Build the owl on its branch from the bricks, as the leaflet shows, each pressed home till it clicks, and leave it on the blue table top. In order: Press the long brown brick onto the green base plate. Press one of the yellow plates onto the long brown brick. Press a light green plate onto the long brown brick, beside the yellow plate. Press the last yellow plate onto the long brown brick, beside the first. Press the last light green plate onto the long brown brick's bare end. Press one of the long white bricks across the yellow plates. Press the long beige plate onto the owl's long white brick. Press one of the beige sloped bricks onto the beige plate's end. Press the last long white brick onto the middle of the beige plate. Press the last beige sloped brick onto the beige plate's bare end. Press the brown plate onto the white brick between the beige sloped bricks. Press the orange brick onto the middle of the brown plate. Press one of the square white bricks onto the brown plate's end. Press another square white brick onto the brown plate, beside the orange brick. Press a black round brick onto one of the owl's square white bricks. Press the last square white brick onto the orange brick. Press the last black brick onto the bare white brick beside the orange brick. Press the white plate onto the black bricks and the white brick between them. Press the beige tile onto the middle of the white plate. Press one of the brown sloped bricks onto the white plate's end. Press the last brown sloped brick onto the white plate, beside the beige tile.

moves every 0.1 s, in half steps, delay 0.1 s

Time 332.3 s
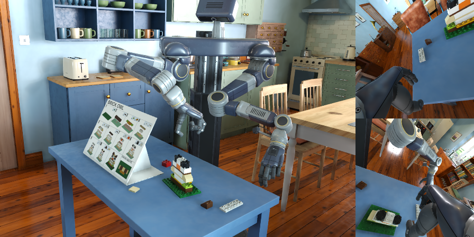C516 R516599545501600497597500525033t516512614i516577609m506543575r490540566l479539560e437536589 L592646540501600500553500585047t515484624i524423625m506423625r490460566l479461560e549585605

R556424544501524502500t500503498e498516497
R568436548502524499500t500502499i500498499e505510485
R579456551502524499500t501508498i501494498m500500497r500500498l500500498e517512467
R585474550502524499500t500502500i500498500m500500499r499500500l500500499e531518449
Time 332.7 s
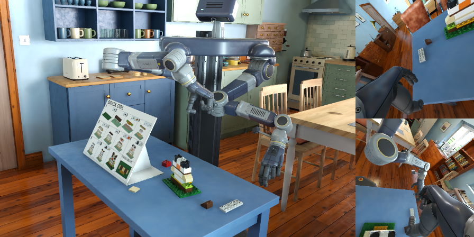C516 R528582554500600498600501507026t516518607i516575608m506543575r490540566l479539560e436537589 L592646540501600500553500585047t515484624i524423625m506423625r490460566l479461560e549585605

R590500542502526499500t500505499i501494499m500500498r500500498l500500498e541514439
R592524534500526500500t500497501i500503501m500500501r500500501l500500501e553508432
R585548517500524500500e557500436
R573566501502524499500i499504501
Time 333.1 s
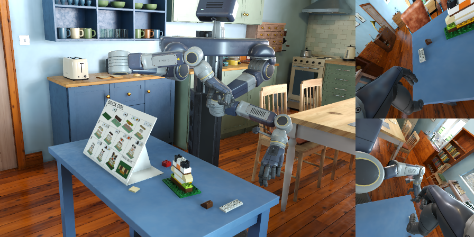C516 R547582563499600498599501488019t516523606i517570607m506543573r490540565l478539558e445539576 L592646540501600500553500585047t515484624i524423625m506423625r490460566l479461560e549585605

R557580483501526497500t500499500
R542586468499526498500
R527588456500524500500e534528471
R517588446500524500500
